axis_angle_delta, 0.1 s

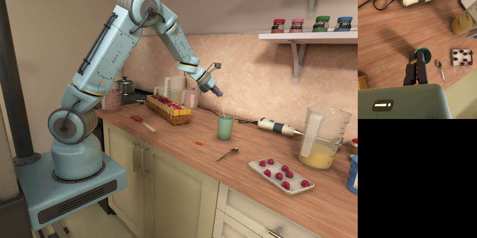R 621 -169 1108, 61 -47 -64, -24 -88 42, 2. Base. Camera -146 -660 1269, 69 66 -31, 70 -71 5

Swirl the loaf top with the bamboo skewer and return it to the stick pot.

position: 0.0 0.1 -2.3; rotation: -0.27 0.40 0.87 5.1; gripper: 0.0
base: 0.0 0.0 0.0
